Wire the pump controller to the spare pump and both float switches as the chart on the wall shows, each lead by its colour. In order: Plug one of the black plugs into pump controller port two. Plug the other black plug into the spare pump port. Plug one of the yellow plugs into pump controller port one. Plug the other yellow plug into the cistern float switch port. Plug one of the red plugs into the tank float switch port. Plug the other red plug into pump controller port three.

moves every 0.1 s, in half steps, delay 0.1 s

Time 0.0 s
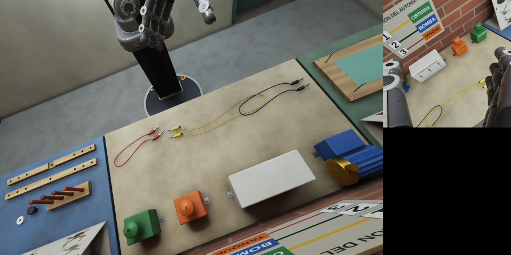C564 R476571355501545411409537517152t500408676i530590678m500590678r470590678e486585504

hold
Ri500503499r500503499
Ri500513494r500513494
Ri500521490r500521490
Ri500528482r500528482
Ri500521485r500521485
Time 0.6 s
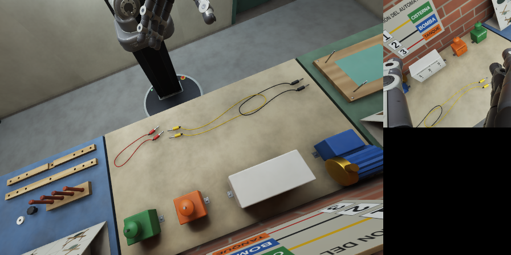C564 R476571355501545411409537517152t500408676i530606671m500590678r470606671e486585504

Ri500512490r500512490
hold
Ri500508494r500508494
Rt500501500i500507494m500499500r500507494
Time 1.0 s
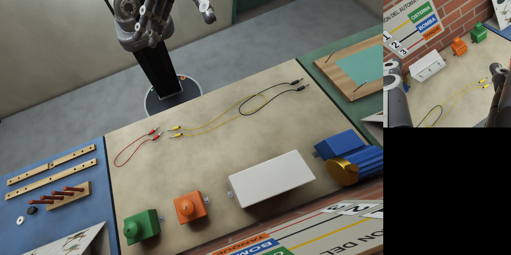C564 R476571355501545411409537517152t500407676i530619662m500590678r470619662e486585504

R496506500504492503500t500509500m500491500
R491514500509482504500t500512500m500488500
R485522502515474506500t500511500m500489500
R482528501516468507500t500509499m500490499e460404502
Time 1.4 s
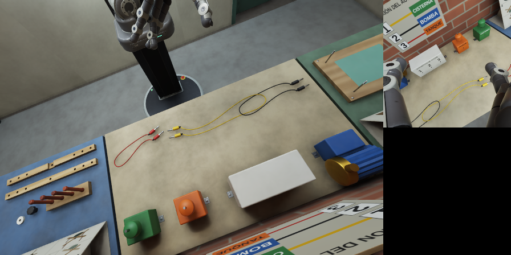C564 R475573355508550414407534511140t500417677i530625657m500580679r470625657e484579505

R482528501517466509500t500508499m500489499e471420484
R482528501518464511500t500507500m500489500e483436466
R484528500518464511500t500507500m500488500e478430462
R483528498516466512500t500507500m500488500e468422463
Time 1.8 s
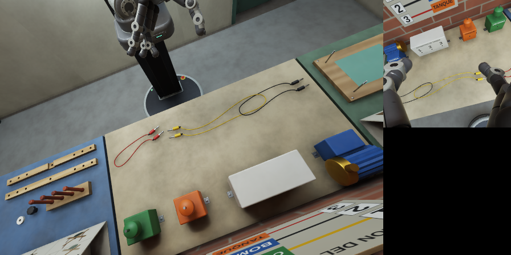C564 R472580356527563427404526486117t500426676i530625657m500566678r470625657e477557500

R483530498514466513500t500507500m500488500e475434455
R488532495515466514500t500508500m500488500e473436451
R491534489513466515500t500508500m500488500
R491536484511466515500t500509500m500488495
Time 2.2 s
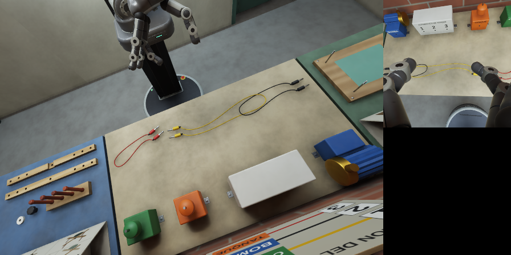C564 R470587355536572441408519466097t500433676i530625657m500553678r470625657e472546493

R494538481506468515500t500510499m500488489
R500542475503468514500t500510499m500487483
R505544468501466513500t500510500m500489487
R503548461498468513500t500510500m500489492
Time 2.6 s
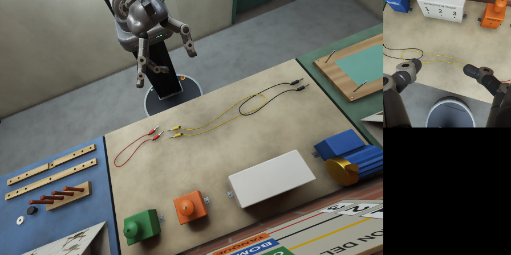C564 R469596351542579454418511444070t500443676i530625657m500536665r470625657e462533480

R508552454497468511500t500512493m500490498
R518554446493468508500t500512489m500489499
R519554441490470506500t500512485m500494500
R518552442489470504500t500512487m500495500e506510416
